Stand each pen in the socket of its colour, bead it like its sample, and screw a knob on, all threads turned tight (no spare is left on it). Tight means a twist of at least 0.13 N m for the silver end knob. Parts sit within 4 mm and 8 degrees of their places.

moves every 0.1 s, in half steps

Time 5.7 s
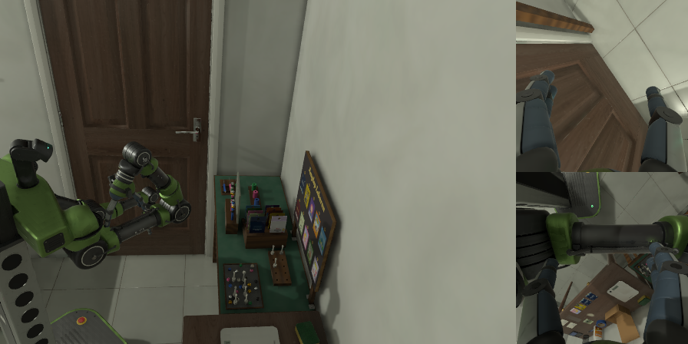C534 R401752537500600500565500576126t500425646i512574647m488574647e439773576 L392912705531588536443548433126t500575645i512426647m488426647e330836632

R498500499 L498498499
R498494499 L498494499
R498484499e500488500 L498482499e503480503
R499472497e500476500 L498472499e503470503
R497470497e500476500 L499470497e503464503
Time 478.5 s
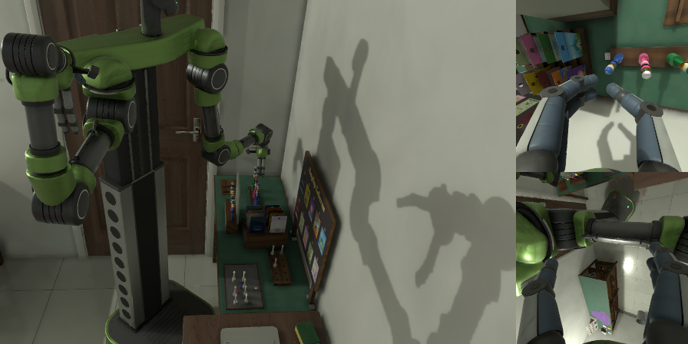C534 R400615478502590543507543410126t500425646i512574647m488574647e399657437 L531806695505592462500538592012t500515645i512486646m488486647e474740635

L518476388468426499500
L518476388470426500500
L521476385471424503500
L523476386474424504500
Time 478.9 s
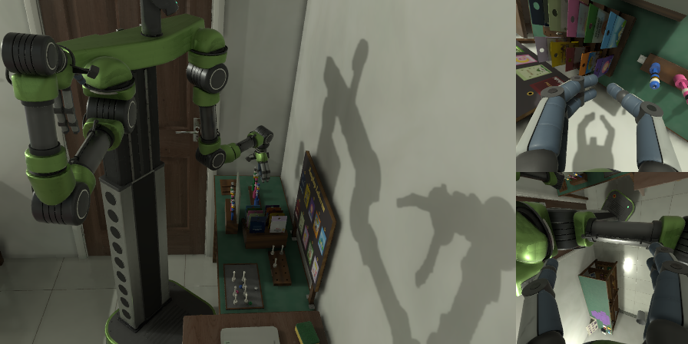C534 R399615478502590543507543410126t500425646i512574647m488574647e399657437 L534802677523585453465552578013t500516645i512486646m488486647e469741628

L522476383475422507500
L520476382477422508500
L516478381478422510500
L513482379481422514500
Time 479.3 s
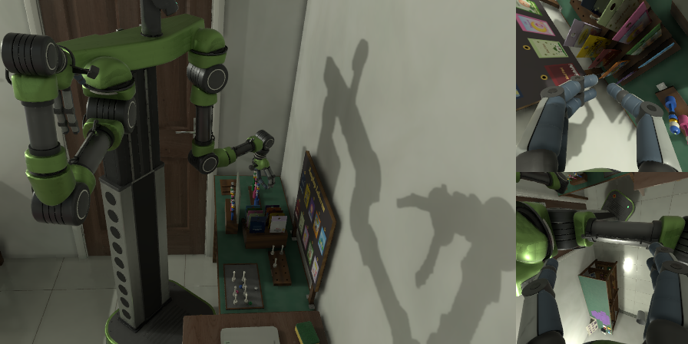C534 R399615477502590543507543410126t500425646i512574647m488574647e399657437 L538798658539581457435557550013t500516645i512486646m488485647e462741621

L510488376483422514500
L505492372484422517500
L501500370488424519500
L498508368489424519500
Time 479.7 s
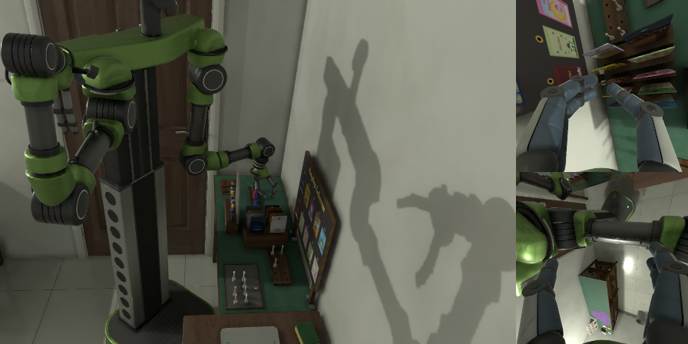C534 R399615477502590543507543410126t500425646i512574647m488574647e399657437 L540797638547583469416553514013t500516645i512486646m488485647e452740616

L495520369492424518500
L492530371494422519500
L493542375496422520500
L494552378497420518500
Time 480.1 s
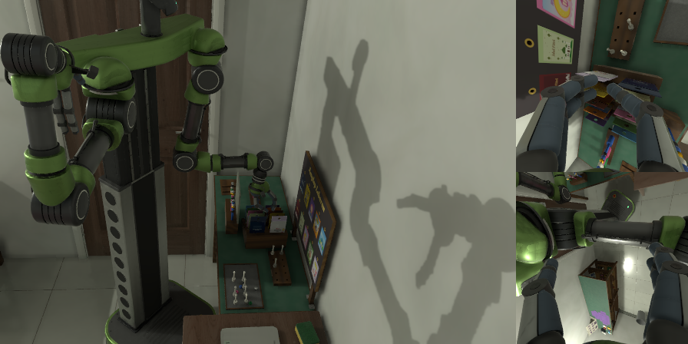C534 R399615477502590543507543410126t500425646i512574647m488574647e399657437 L539802618547588488413543476013t500516645i512486646m488485647e443738619

L494560382495420517500
L493564384496420515500
L494566387493422517500
L494566388491422516500
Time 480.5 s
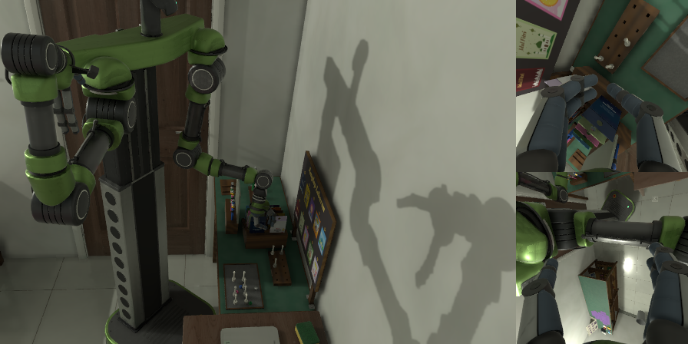C534 R399615477502590543507543410126t500425646i512574647m488574647e399657437 L538812600540592506428536441013t500516645i512486646m488486647e445739626

L491564389489422515500
L488560390487420514500
L486556392486420513500
L486550392483422514500
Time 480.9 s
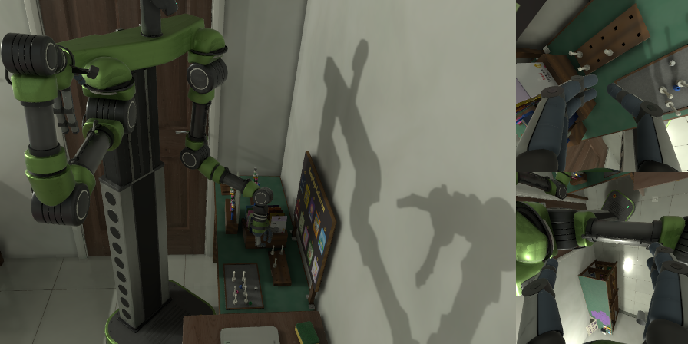C534 R399615477502590543507543410126t500425646i512574647m488574647e399657437 L535821583527595516457527414013t500516645i512486646m488485647e453740628

L484544391480422515500
L482536390478424517500
L481528392473424517500
L480520394471426518500
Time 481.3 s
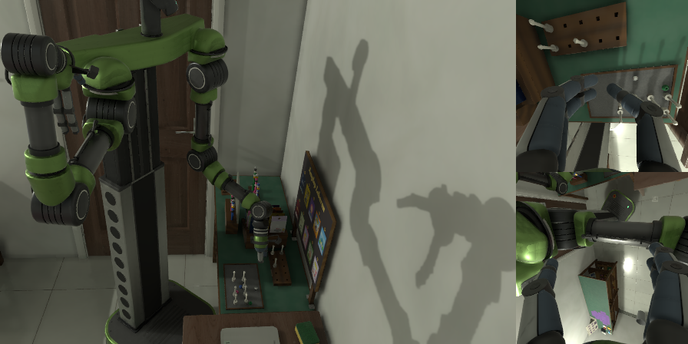C534 R399615477502590543507543410126t500425646i512574647m488574647e399657437 L532827566512598514494515401013t500516645i512486646m488486647e461741625

L480520400469428517500
L481522407471436518500
L485536435477452512500
L491546461485472509500
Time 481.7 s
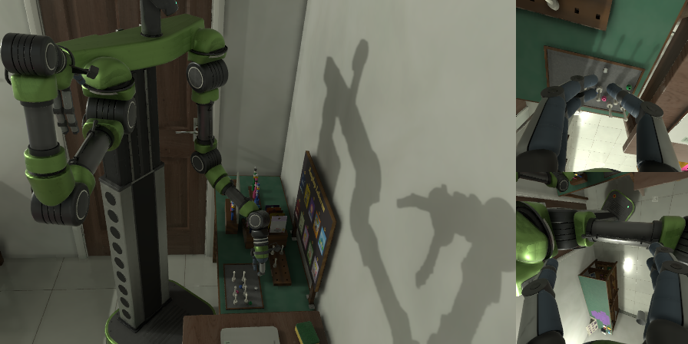C534 R399615477502590543507543410126t500425646i512574647m488574647e399657437 L529832552501600502526502403013t500516645i512486646m488486647e465741621

L496540485492486503500
hold
hold
hold
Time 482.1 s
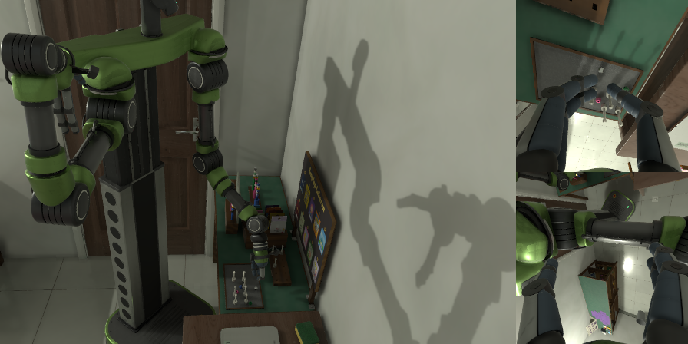C534 R399615477502590543507543410126t500425646i512574647m488574647e399657437 L529836550500600500530500405013t500516645i512486646m488485647e467741620

hold
L499512502
L500526500
L500542500
L500554500
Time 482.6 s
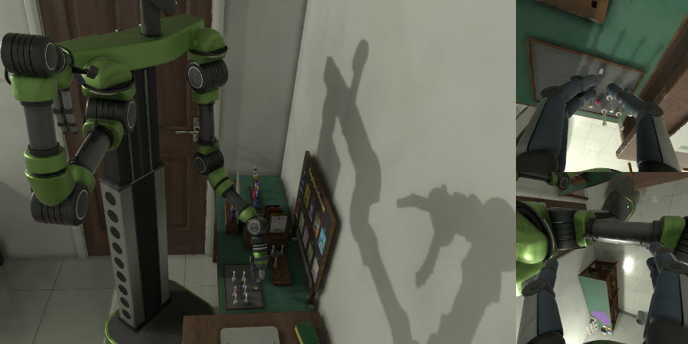C534 R399615477502590543507543410126t500425646i512574647m488574647e399657437 L529839550500600500530500404013t500516645i512486646m488485647e469741618

L502558501
L501560503
L501554503
L498550504
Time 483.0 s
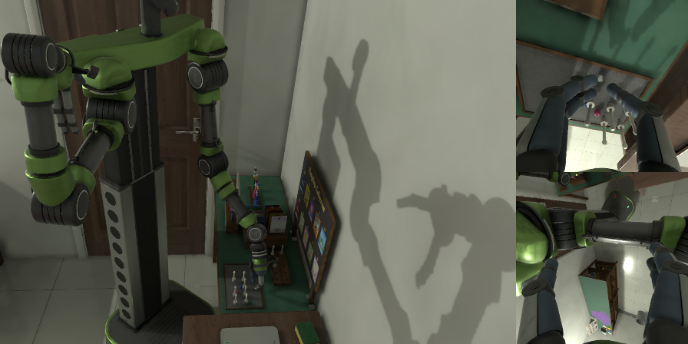C534 R399615477502590543507543410126t500425646i512574647m488574647e399657437 L529848550500600500530500404013t500516645i512486646m488485647e474740614

L499544502
L499538502
L499526502
hold
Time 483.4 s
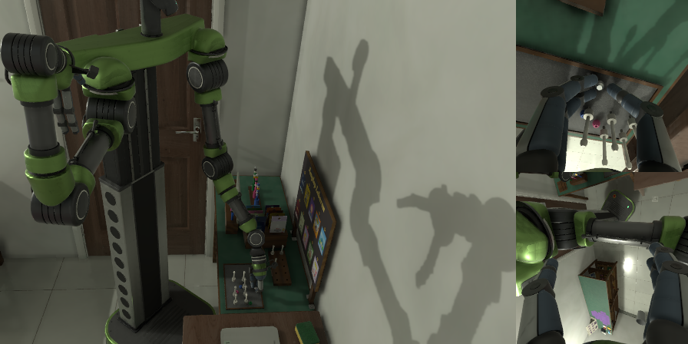C534 R399615477502590543507543410126t500425646i512574647m488574647e399657437 L529855550500600500530500404013t500516645i512486646m488486647e478739609

hold
hold
hold
hold
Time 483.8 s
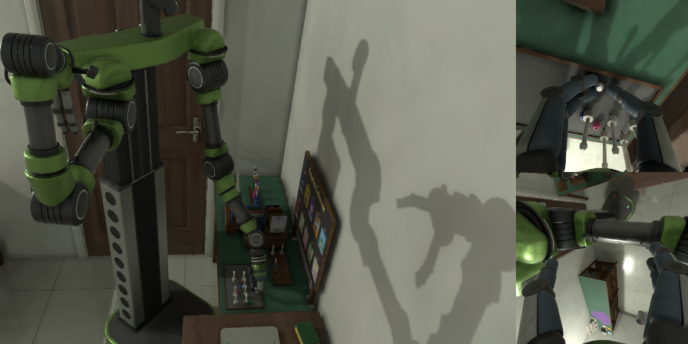C534 R399615478502590543507543410126t500425646i512574647m488574647e399657437 L529855550500600500530500404013t500516645i512486646m488485646e479739609

Lt500497500i500504500m500504500
Lt500496500
Li500505500m500505500
Lt500496500i500505500m500505500
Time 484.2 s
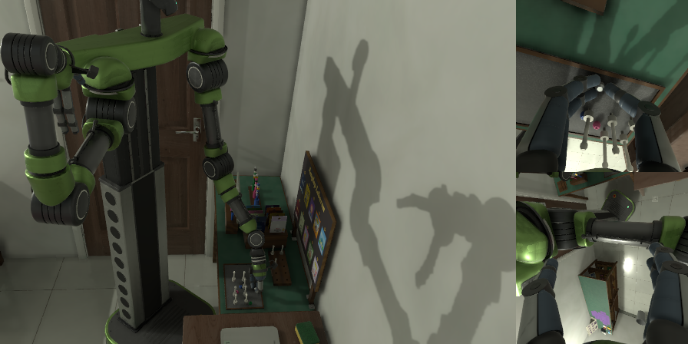C534 R399615478502590543507543410126t500425646i512574647m488574647e399657437 L529855550500600500530500404007t500512645i512490647m488487647e479739609

L499502502t500496500i500505500m500505500
Lt500496500i500505500m500506500
Lt500501500i500500499
Lt500499499i500502499m500502499
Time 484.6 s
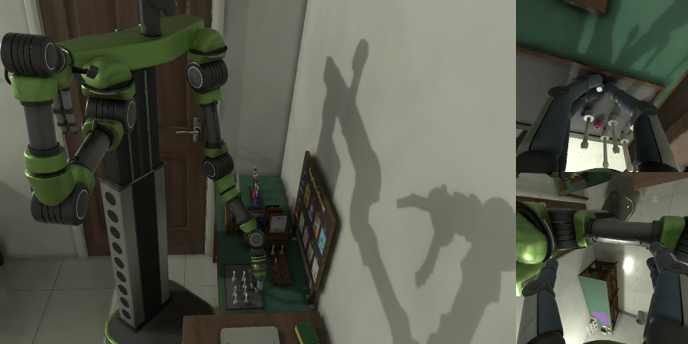C534 R399615478502590543507543410126t500425646i512574647m488574647e399657437 L529855550500600500530500404004t500511646i512492647m488488647e479739609

Lt500496498i500504498m500504498
hold
L499498502
L499480502
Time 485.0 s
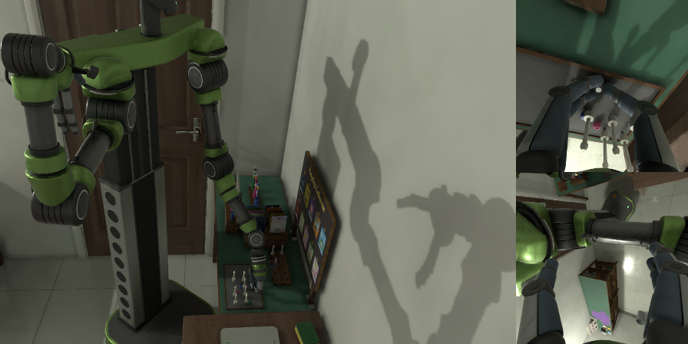C534 R399615477502590543507543410126t500425646i512574647m488574647e399657437 L529855550500600500530500404002t500509645i512493646m488487647e479739609

L500456500
L499422502
L498398506
L497380512503504499500
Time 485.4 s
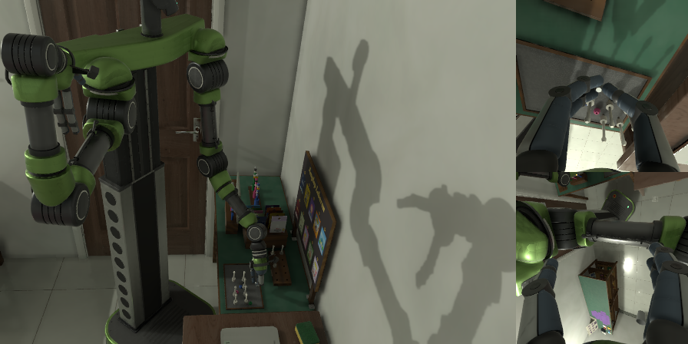C534 R399615477502590543507543410126t500425646i512574647m488574647e399657437 L529844550500600500529500404001t500509645i512494646m488488647e472740615

L499374522510510498500
L499376548522524494500
L499384578536540492500
L500394611545552491500
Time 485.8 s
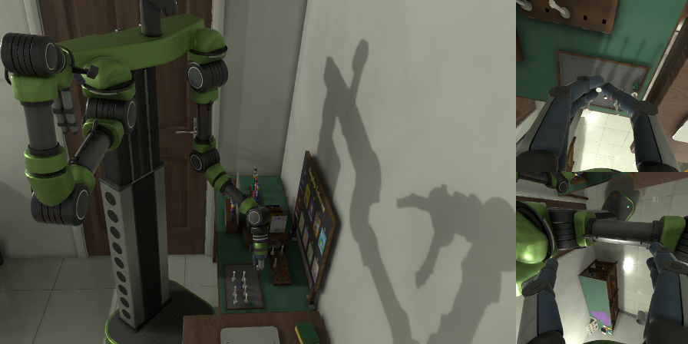C534 R399615477502590543507543410126t500425646i512574647m488574647e399657437 L529825557504599511516510402001t500509645i512494646m488488647e464741623

L503402636548558490500
L505410655545562491500
L508420664541566491500
L512430669534570491500
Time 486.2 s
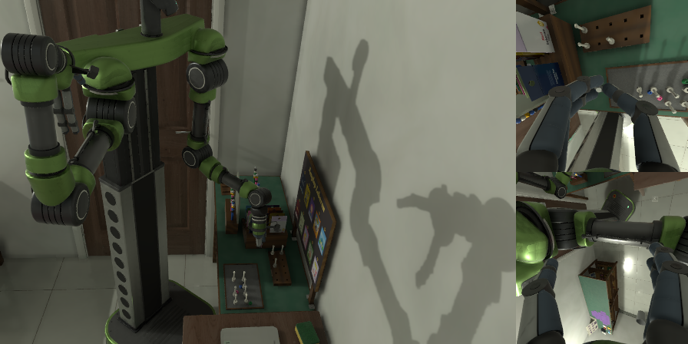C534 R399615477502590543507543410126t500425646i512574647m488574647e399657437 L530811581517594530485533407001t500509645i512494646m488488647e455740629

L518440671530574491500
L523450669525578493500
L525458665522580494500
L526468662519582495500
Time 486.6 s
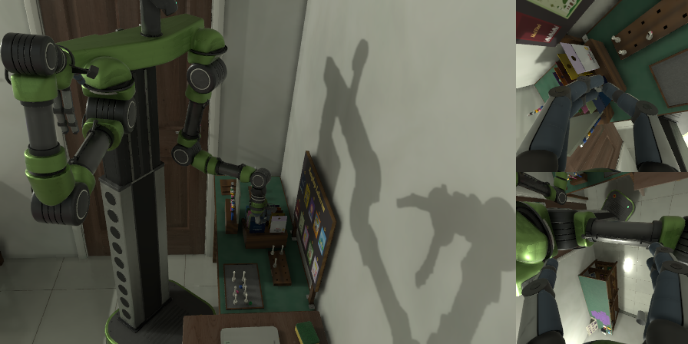C534 R399615478502590543507543410126t500425646i512574647m488574647e399657437 L535802607534589531451545425001t500509645i512494646m488488647e443738630

L525476659520582498500
L522486662520580504500
L516496666521580511500
L509506671522578520500
